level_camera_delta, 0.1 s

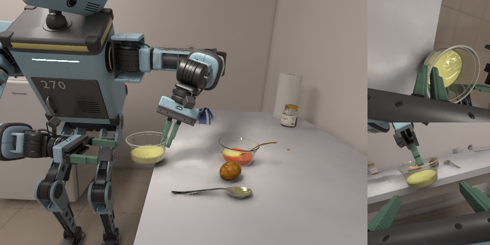R -218 294 660, 99 0 -12, -12 0 -99, 110. L -38 257 663, -31 94 -15, -95 -31 7, 7. Camera 1074, 1 28 96, 100 -5 0

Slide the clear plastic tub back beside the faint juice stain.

R466500505500500500500 L541497532500499500493
